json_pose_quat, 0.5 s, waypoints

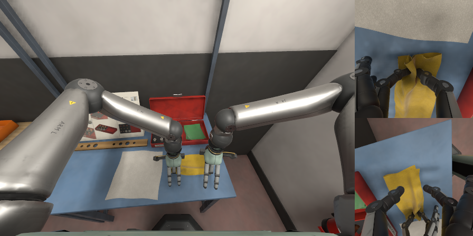R 388 -153 86, -1 1 -100, -100 10 1, 40, tips 0 -30 145, 23 102 129, 0 28 147, -23 103 129. L 408 18 16, 1 0 -100, 100 5 1, 7, tips 0 12 143, 23 -90 138, 0 -13 144, -23 -89 139. Base. Head 0 45. Camera 136 -1 669, 70 0 -71, 0 -100 0
{"right": {"position": [0.388, -0.153, 0.086], "rotation": [0.002, -0.672, 0.740, 0.008], "gripper": 0.040, "thumb": [0.000, -0.030, 0.145], "index": [0.023, 0.102, 0.129], "middle": [0.000, 0.028, 0.147], "ring": [-0.023, 0.103, 0.129]}, "left": {"position": [0.408, 0.018, 0.016], "rotation": [0.003, 0.689, 0.725, 0.005], "gripper": 0.007, "thumb": [0.000, 0.012, 0.143], "index": [0.023, -0.090, 0.138], "middle": [0.000, -0.013, 0.144], "ring": [-0.023, -0.089, 0.139]}, "base": [0.000, 0.000, 0.000], "head": [0.000, 0.785]}

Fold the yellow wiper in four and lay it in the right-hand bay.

{"right": {"index": [0.023, 0.102, 0.130], "middle": [0.000, 0.027, 0.147], "ring": [-0.023, 0.102, 0.129]}, "left": {"position": [0.407, 0.019, 0.017], "rotation": [0.003, 0.689, 0.725, 0.004], "gripper": 0.055, "thumb": [0.000, 0.038, 0.145], "index": [0.023, -0.102, 0.129], "middle": [0.000, -0.038, 0.147], "ring": [-0.023, -0.103, 0.129]}}
